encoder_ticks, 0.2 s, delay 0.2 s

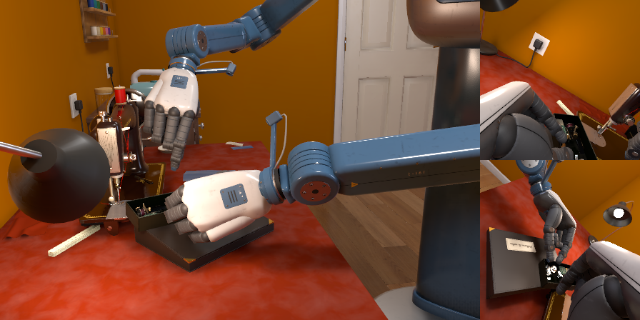R joints -23 59 9 115 65 -50 -30, 553 -509 135, 13 -14 -98, 77 64 1, 31, tips 22 29 177, 22 100 178, 9 62 105, -14 57 94, -30 55 84. L joints 34 -2 -66 64 57 -15 45, 651 -399 82, -23 -86 -45, -97 25 1, 0, tips 21 -51 177, 22 -82 178, 9 -62 105, -14 -57 94, -30 -55 85. Torso joints 495. Camera 1200 183 402, -75 -60 -28, -61 79 -2
1791,2723,2154,3352,2786,1483,1712,31,22,29,177,22,100,178,9,62,105,-14,57,94,-30,55,84,2437,2023,1297,2773,2701,1877,2558,0,21,-51,177,22,-82,178,9,-62,105,-14,-57,94,-30,-55,85,495

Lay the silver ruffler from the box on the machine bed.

1898,2756,2063,3318,2866,1448,1627,8,22,45,177,23,83,178,9,62,105,-14,57,93,-30,55,85,2437,2023,1296,2772,2703,1877,2557,1,19,-51,177,21,-84,178,9,-62,105,-14,-57,93,-30,-56,84,495
